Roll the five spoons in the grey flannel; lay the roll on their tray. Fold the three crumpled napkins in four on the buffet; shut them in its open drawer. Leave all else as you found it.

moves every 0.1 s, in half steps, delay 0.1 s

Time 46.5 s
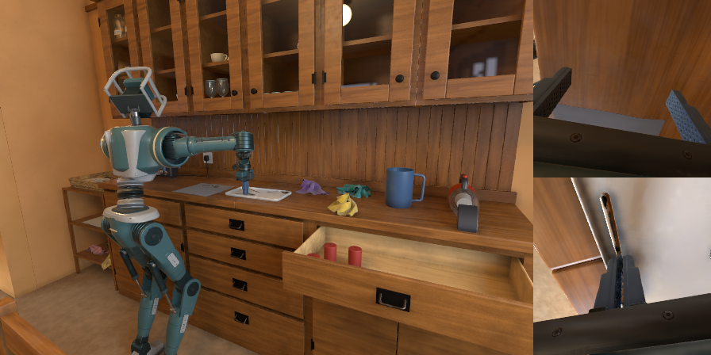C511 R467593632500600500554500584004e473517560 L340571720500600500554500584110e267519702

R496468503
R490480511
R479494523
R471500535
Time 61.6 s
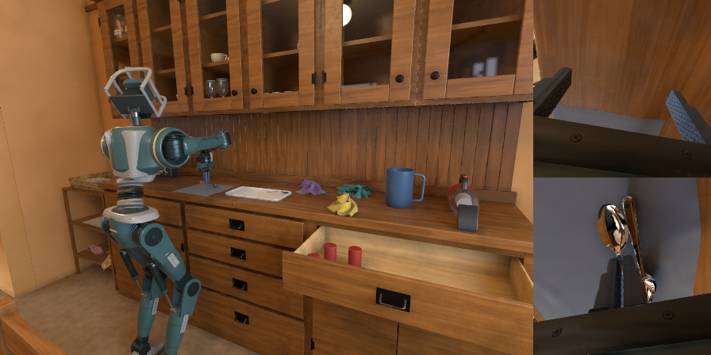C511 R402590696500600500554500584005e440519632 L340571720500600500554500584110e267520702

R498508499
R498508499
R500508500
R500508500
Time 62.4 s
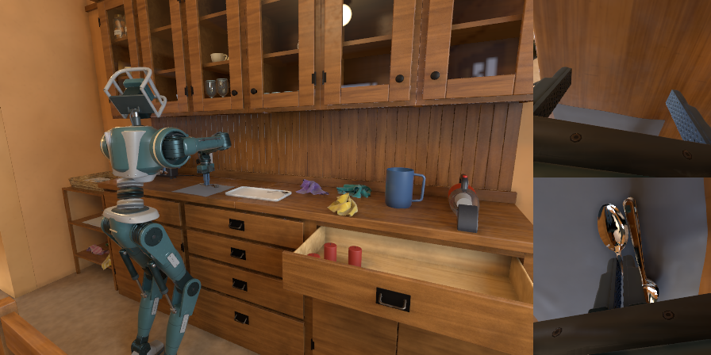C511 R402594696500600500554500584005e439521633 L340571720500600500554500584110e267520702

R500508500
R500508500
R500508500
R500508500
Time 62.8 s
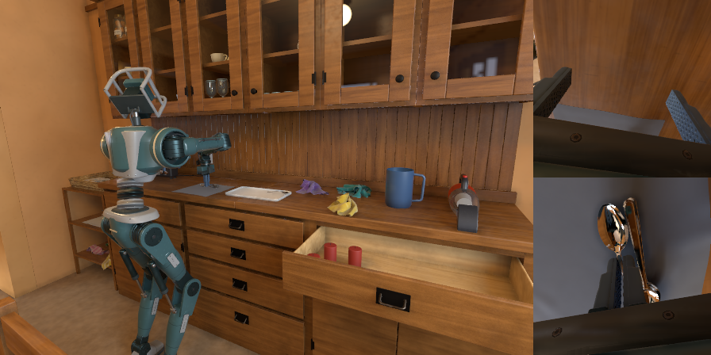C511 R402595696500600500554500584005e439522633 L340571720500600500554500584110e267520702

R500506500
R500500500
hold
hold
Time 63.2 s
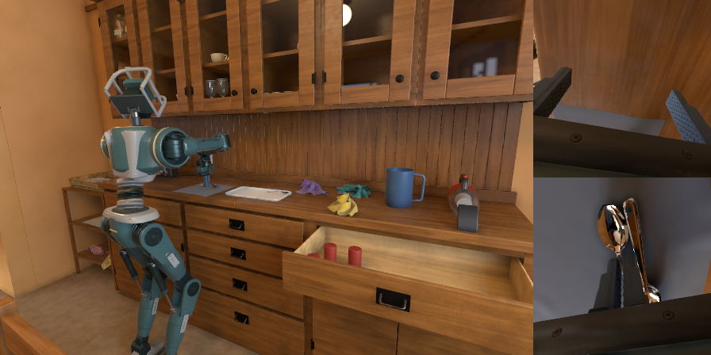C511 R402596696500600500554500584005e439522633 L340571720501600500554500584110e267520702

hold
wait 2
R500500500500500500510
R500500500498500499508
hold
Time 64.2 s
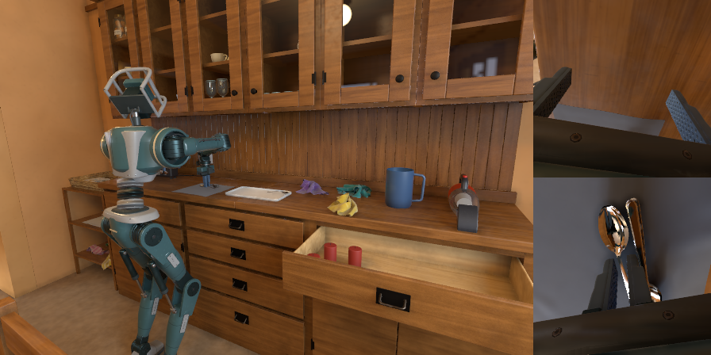C511 R402596695500600500554500584013e439522633 L340571720500600500554500584110e267520702

hold
R501494498
R501486498
R500476500
R500470500
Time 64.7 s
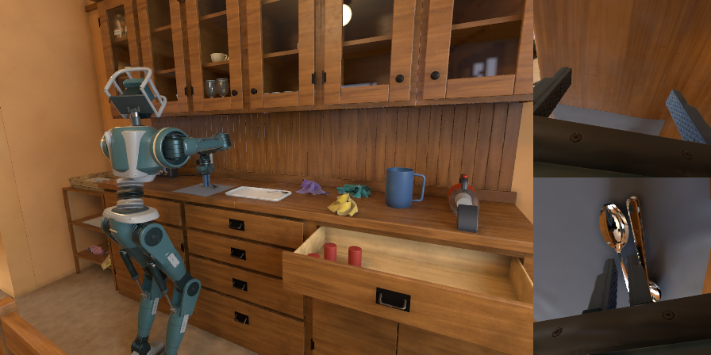C511 R402594695500600500554500584013e439521633 L340571720500600500554500584110e267520702

R501464498
R503464499500498500505
R509474496
R518488491
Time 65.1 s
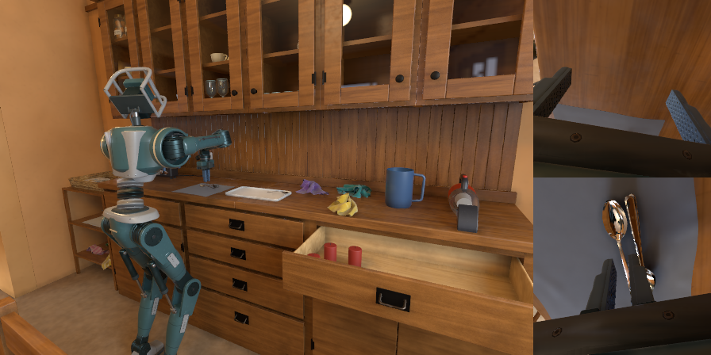C511 R402587695500600500553500585018e440517632 L340571720501600500554500584110e267520702

R532496485
R543498481
R555500476
R564500470500498500500
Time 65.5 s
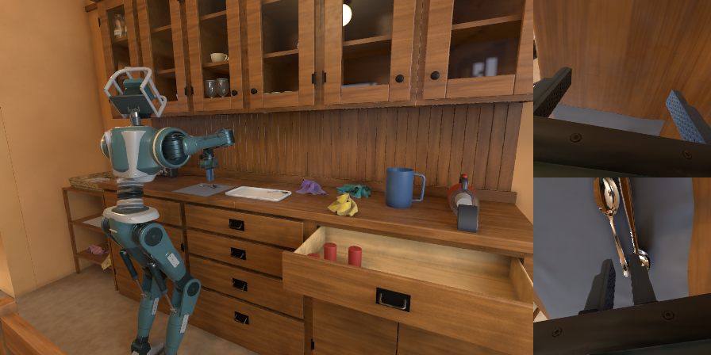C511 R410586691500600500553500585018e445516628 L340571720501600500554500584110e267520702

R573500467
R578500465
R581500464499498502500
R580500466
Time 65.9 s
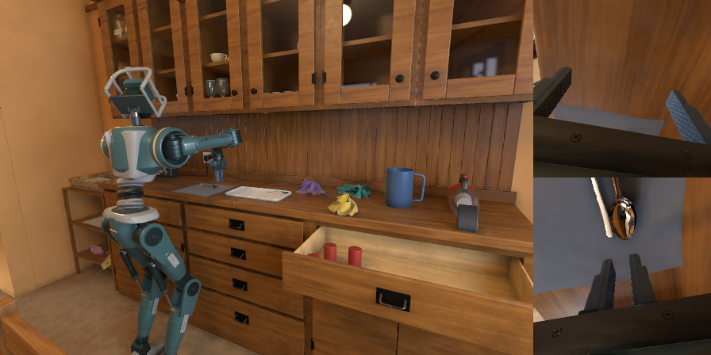C511 R426586684500600500552500585018e455516618 L340571720501600500554500584110e267520702

R581500464
R579502464500498500500
R578500465e528492449
R580500466e524494452
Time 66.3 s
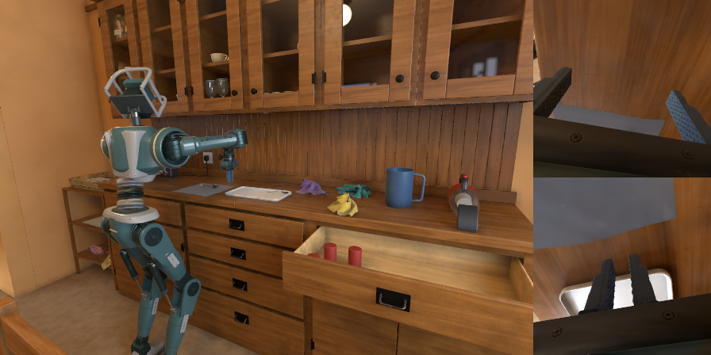C511 R443586676499600500551500586018e463516607 L340571720501600500554500584110e267520702

R581498464501498498500
R579500464
R580500466
R580500466498498499500
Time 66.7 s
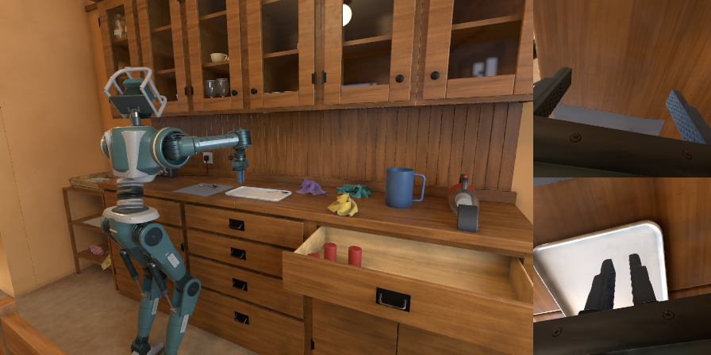C511 R460586668500600501550500587018e468516596 L340571720501600500554500584110e267520702

R578500465
R579500464500498500500
R581500464
R581500464
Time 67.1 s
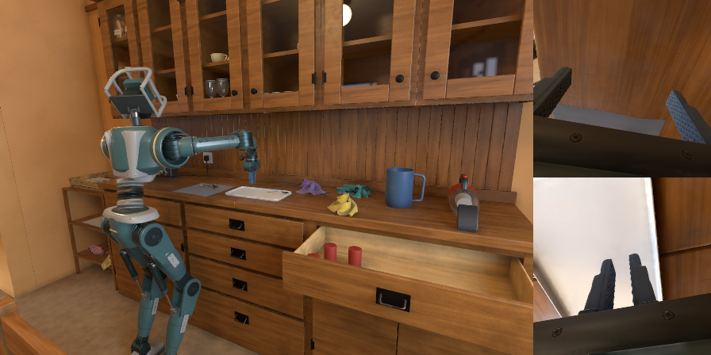C511 R478585660500600500549500587018e471517588 L340571720501600500554500584110e267520702

R578500465500498500500
R578500465
R572500469e502500487
R564500472e501496494
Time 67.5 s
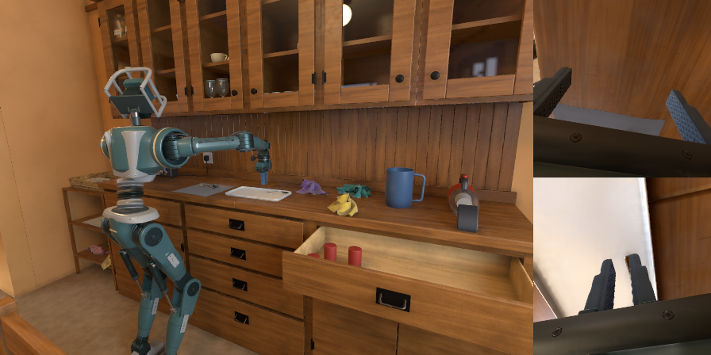C511 R495586653499600500548500588018e472518582 L340571720501600500554500584110e267520702

R554500478
R546500480500498500500
R534508486
R528514489
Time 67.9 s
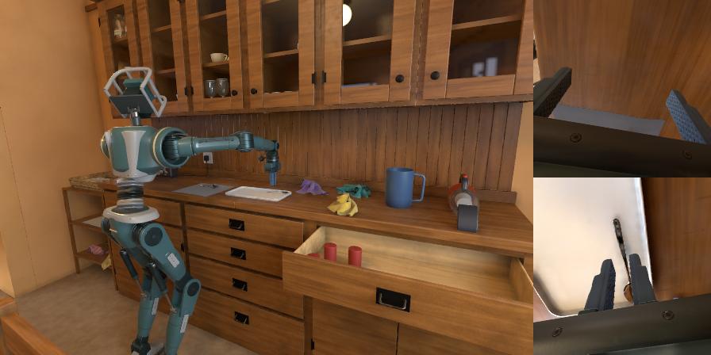C511 R506586648499600500547500588018e472519582 L340571720500600500554500584110e267520702

R525516490
R522516491
R517514493
R512510495
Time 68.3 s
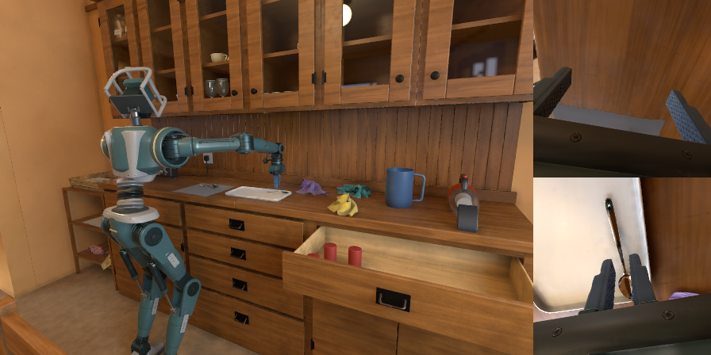C511 R511589645499600500547500588018e472521583 L340571720500600500554500584110e267520702

hold
hold
hold
R500504500
R500508500501502498500
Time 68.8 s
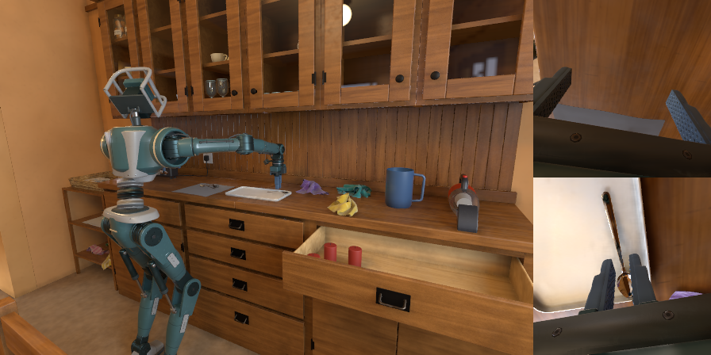C511 R512590645499600500547500588018e472521583 L340571720500600500554500584110e267520702

R500512500
R499514497500502500500
R498514499
R500514500500502500500
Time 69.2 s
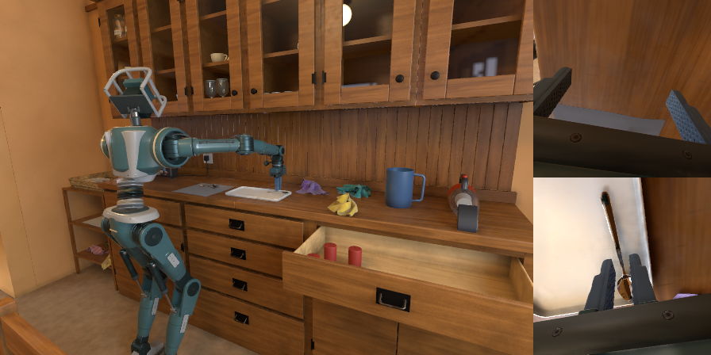C511 R512592645500600500548500588018e472522583 L340571720500600500554500584110e267520702

R500514500
R498512499498502499500
hold
R500500500
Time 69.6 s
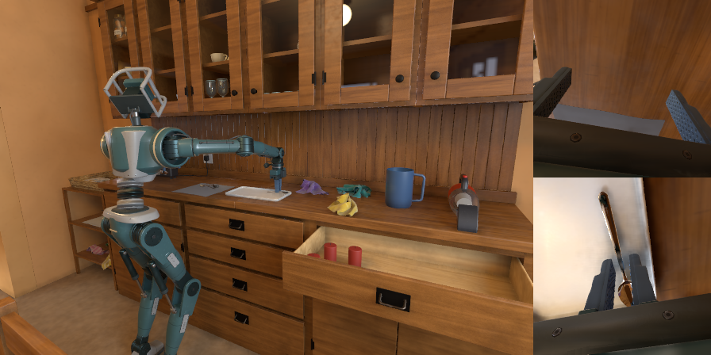C511 R512595645500600500549500587018e472523583 L340571720500600500554500584110e267520702

hold
hold
R500500500500500500495
hold
R500500500500500500495
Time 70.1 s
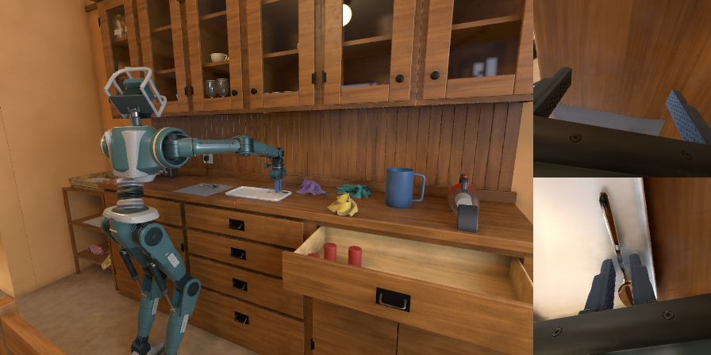C511 R512595645500600500549500587015e472523583 L340571720500600500554500584110e267520702

R500500500500500500496
R500500500500500500497
hold
R500500500500500500497
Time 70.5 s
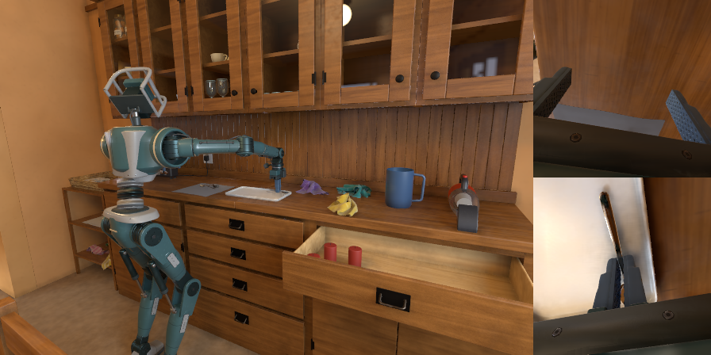C511 R512595645500600500549500587006e472523583 L340571720500600500554500584110e267520702

hold
hold
R500500500500500500505
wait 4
R500494500
R500488500
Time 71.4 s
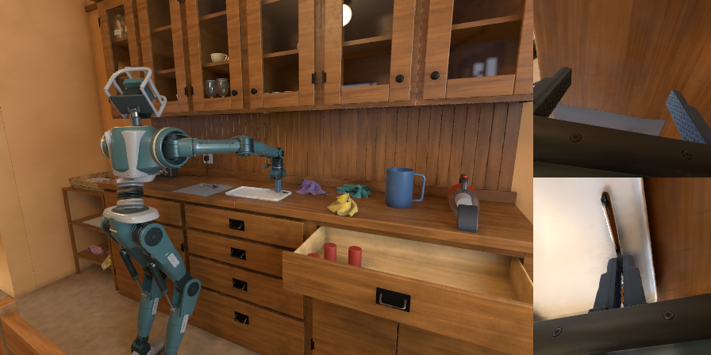C511 R512595645500600500549500587005e472523583 L340571720500600500554500584110e267520702

R498478499
R496468498
R496462498
R494460499
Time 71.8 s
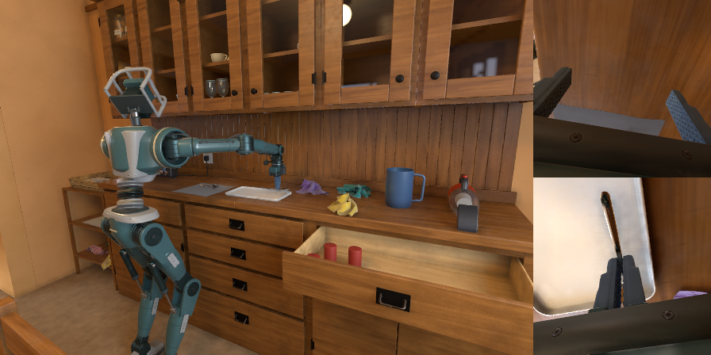C511 R511590644500600500549500587005e472521582 L340571720500600500554500584110e267520702

R483468498500502500500
R469476500500506500500
R457478501500508500500
R453476501500508500500
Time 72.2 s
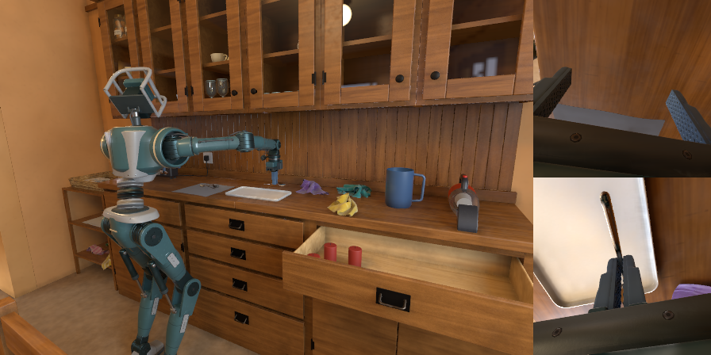C511 R507583644501600500552500586005e473518579 L340571720500600500554500584110e267520702

R456478503500506500500
R465482503502506501500
R477490502
R487494500499502502500
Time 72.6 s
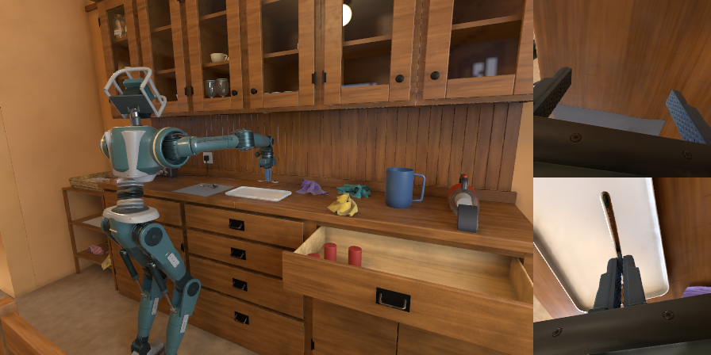C511 R498579645501600501556499583005e473516574 L340571720500600500554500584110e267520702

R493496501
hold
hold
hold
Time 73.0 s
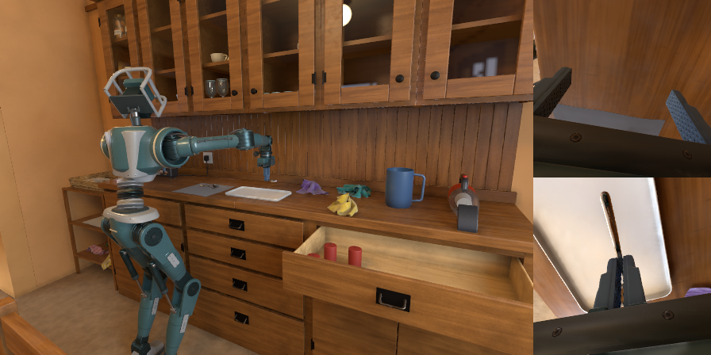C511 R497578645500600500556500583005e473516574 L340571720500600500554500584110e267520702

R495500497
R489500495
R480502490
R471502487
R462502483
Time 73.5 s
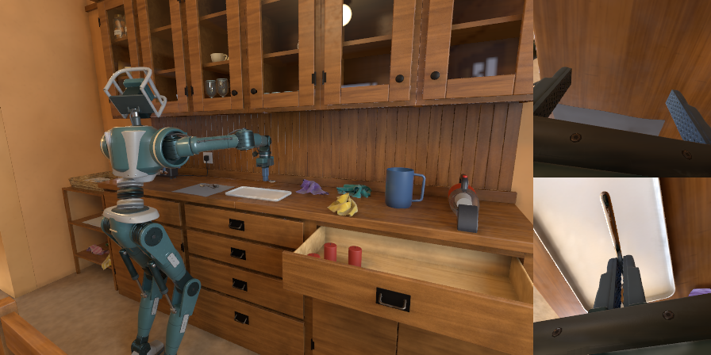C511 R494578644500600500556500583005e473516572 L340571720500600500554500584110e267520702

R453502478e500492473
R443504476500500500500
R433504473
R429506469
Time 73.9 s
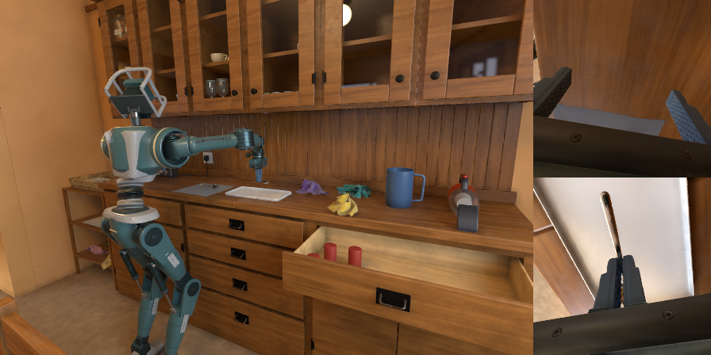C511 R484579640501600500556499583005e473515566 L340571720500600500554500584110e267520702

R427504468
R426504469
R429504471
R439504474
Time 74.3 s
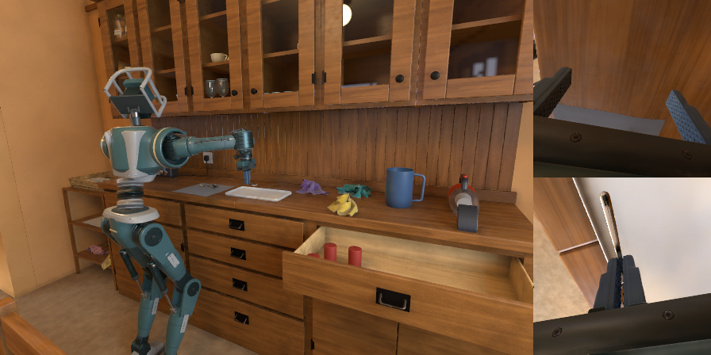C511 R468580633501600501556499583005e473516559 L340571720500600500554500584110e267520702

R446504478
R458504481
R467502486
R478502491
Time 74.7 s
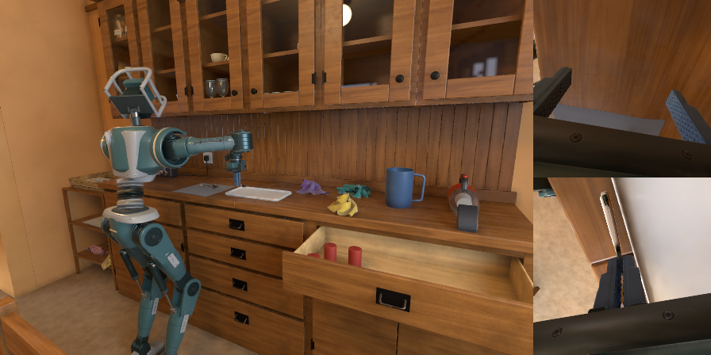C511 R456581628500600501556499583005e472516555 L340571720500600500554500584110e267520702

R485502495
hold
R498500499
hold
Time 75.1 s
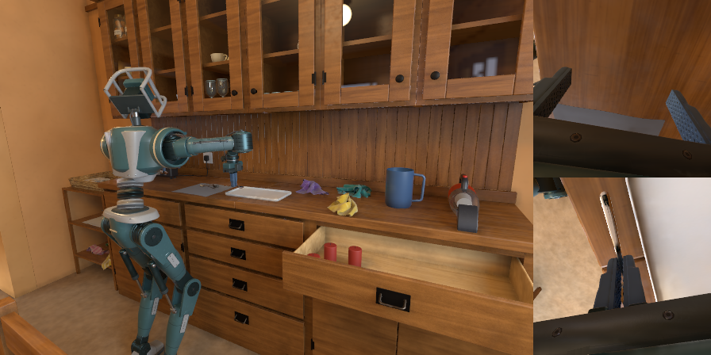C511 R453581627500600500556500583005e472517555 L340571720500600500554500584110e267520702

hold
R496500503500506500500
R493500510500512500500
R487500516500520500500e503490521
R485500521500528500500
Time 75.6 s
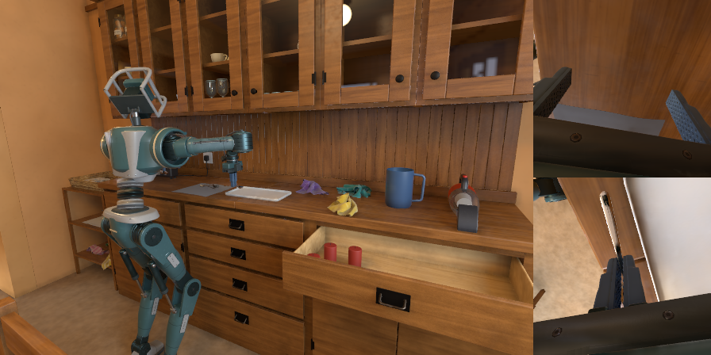C511 R452581628500600500560500580005e472517556 L340571720500600500554500584110e267520702

R481500524500532500500
R480500526500534500500
R479500528500536500500
R479500528500536500500
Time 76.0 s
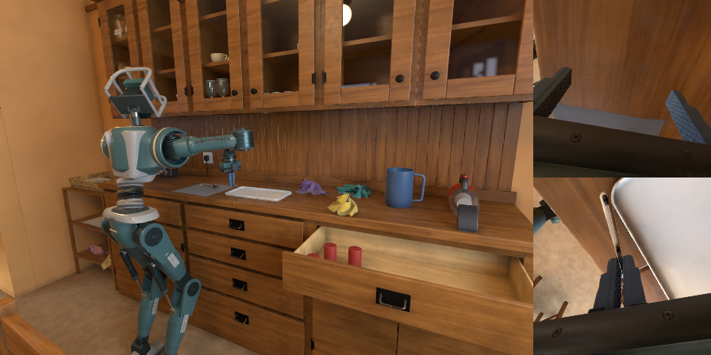C511 R448581633500600500577500564005e473515563 L340571720500600500554500584110e267520702

R479500528500534500500
R479502528500536500500
R480502526500536500500
R480500526502536501500
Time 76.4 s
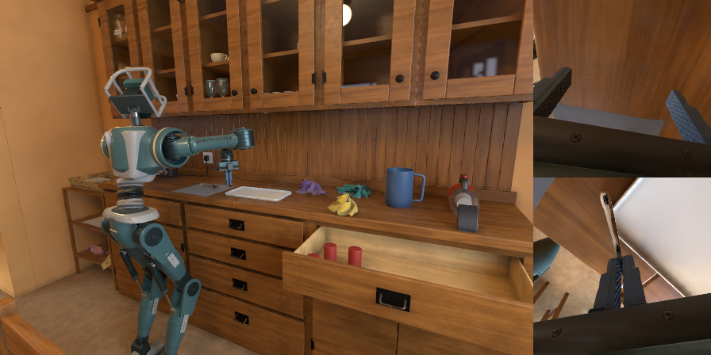C511 R444581639500600500591500542005e473514571 L340571720500600500554500584110e267520702

R479500528502536501500e495492536
R479500528500536500500e495490538
R480500526501536498500
R480500526500534500500
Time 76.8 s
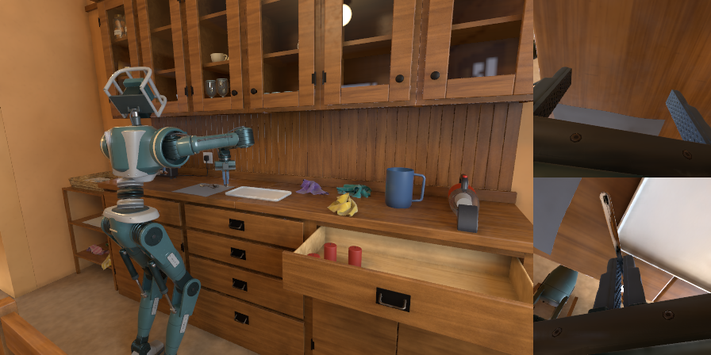C511 R439582645500600500599500515005e472513579 L340571720500600500554500584110e267520702

R479500528500534500500
R479502528500536500500
R480500526500536500500
R480500526502536501500
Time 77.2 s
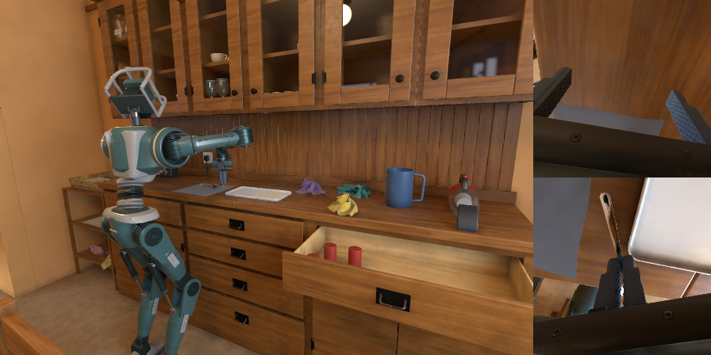C511 R435582651501600500599499489005e471513586 L340571720500600500554500584110e267520702

R479500528502536501500
R479502528500536500500
R479502528500536500500
R480500526500534500500e485490535
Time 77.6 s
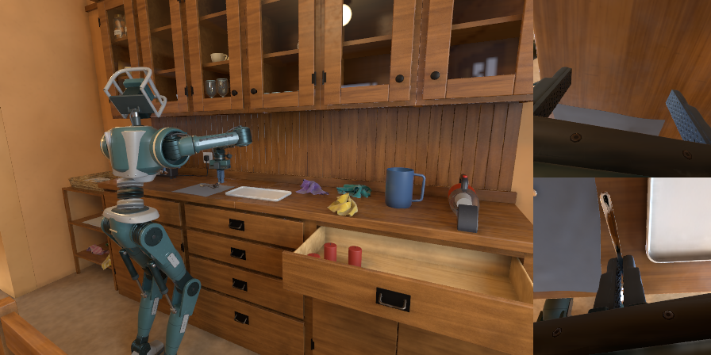C511 R430582657500600500593500462005e469513594 L340571720500600500554500584110e267520702

R480500526500534500500e487494531
R480502526500536500500e487500529
R479502528500536500500e484498532
R479502528500536500500e485498530
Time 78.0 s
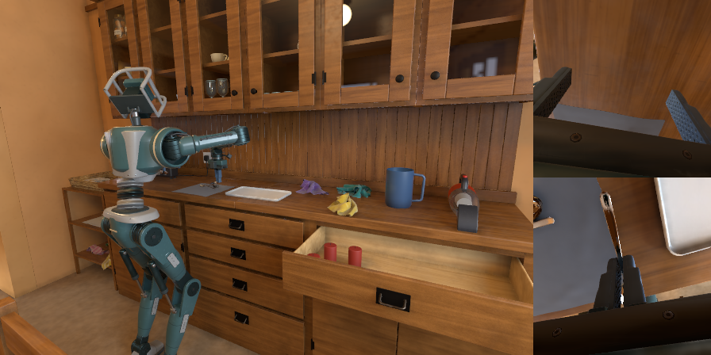C511 R426582662500600500579500439005e466512601 L340571720500600500554500584110e267520702

R480502526500536500500
R480502526502536501500
R480504526502534501500
R479502528500534500500
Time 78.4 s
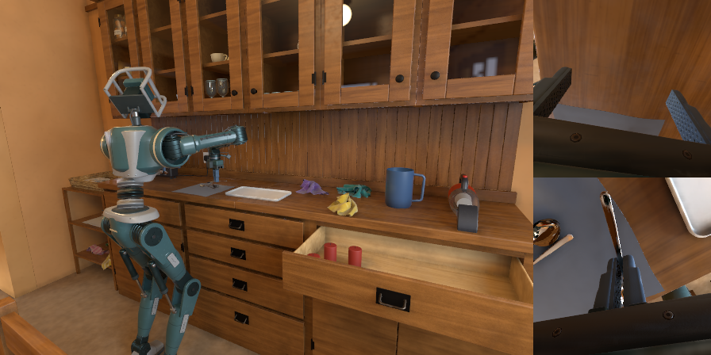C511 R422583668500600500560500420005e462512607 L340571720500600500554500584110e267520702

R479502528500536500500
R479502528500536500500
R480502526500536500500
R480502526500536500500
